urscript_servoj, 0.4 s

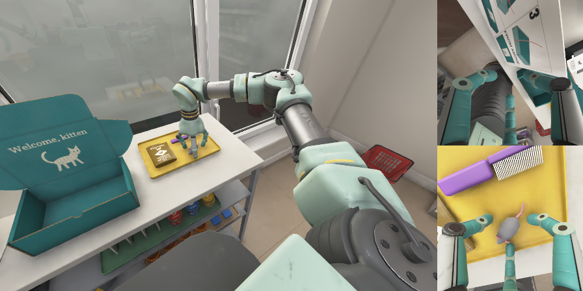R joints 101 40 -107 84 -111 97 -23, 564 -268 838, 0 0 -100, -81 -58 0, 67, tips 0 -42 147, 36 21 146, -36 21 146. L joints 143 42 -128 77 -98 124 -21, 490 349 1112, 0 0 -100, 100 -6 0, 52, tips 0 34 147, 30 -17 147, -30 -17 147. Torso joints 244. Base. Camera 94 -49 1289, 61 -45 -65, -59 -81 0
servoj([1.7559, 0.7008, -1.8634, 1.4663, -1.9297, 1.6914, -0.4031]) # right
rq_move(135) # right
set_thumb([0.000, -0.042, 0.147]) # right
set_index([0.036, 0.021, 0.146]) # right
set_middle([-0.036, 0.021, 0.146]) # right
servoj([2.4880, 0.7334, -2.2326, 1.3517, -1.7166, 2.1632, -0.3668]) # left
rq_move(161) # left
set_thumb([0.000, 0.034, 0.147]) # left
set_index([0.030, -0.017, 0.147]) # left
set_middle([-0.030, -0.017, 0.147]) # left
set_torso([0.244])
set_base([0.000, 0.000, 0.0000])

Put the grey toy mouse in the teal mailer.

servoj([1.7539, 0.7009, -1.8636, 1.4674, -1.9309, 1.6891, -0.4010]) # right
rq_move(153) # right
set_thumb([0.000, -0.035, 0.147]) # right
set_index([0.032, 0.019, 0.146]) # right
set_middle([-0.032, 0.019, 0.146]) # right
servoj([2.4870, 0.7324, -2.2328, 1.3501, -1.7164, 2.1634, -0.3677]) # left
set_base([0.000, 0.000, -0.0001])
